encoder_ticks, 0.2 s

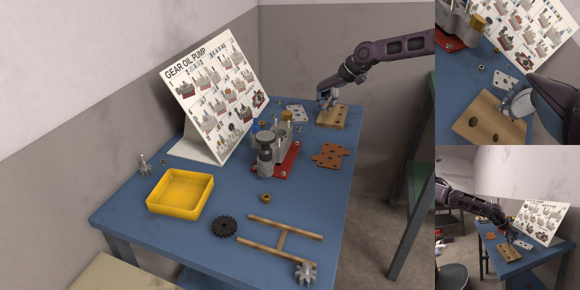R joints 76 81 -97 63 116 -36 -30, 468 -558 46, 0 0 -100, 100 -1 0, 0, tips 13 30 104, 14 47 105, 6 37 57, -8 35 51, -18 33 47. Torso joints 681. Base. Camera 373 333 518, 41 -71 -57, -90 -43 -10
2911,2964,947,2767,3363,1634,1712,0,13,30,104,14,47,105,6,37,57,-8,35,51,-18,33,47,681,0,0,2048

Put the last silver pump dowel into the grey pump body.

2966,2992,969,2810,3286,1574,1775,0,13,33,103,14,43,104,6,37,57,-8,35,51,-18,33,47,681,0,0,2048
